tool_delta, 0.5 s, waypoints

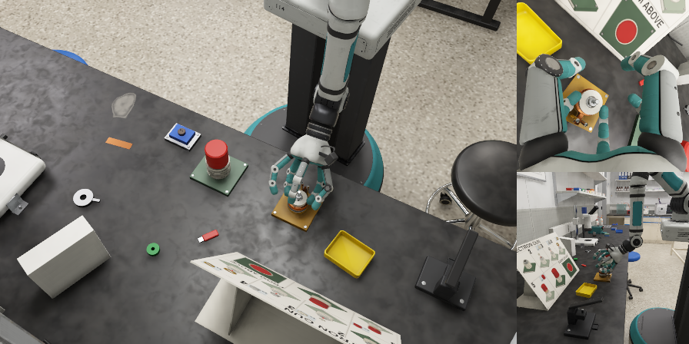R 82 1061 613, -32 62 -72, -80 24 56, 87, tips 0 -54 147, 52 -16 146, 32 44 146, -25 38 147, -43 -17 148. Base. Camera 1153, -1 84 54, 100 1 0

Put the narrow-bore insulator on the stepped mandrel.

R525498487499502501507t500496500i504498500m503503500r497504500l495499500 B500500500
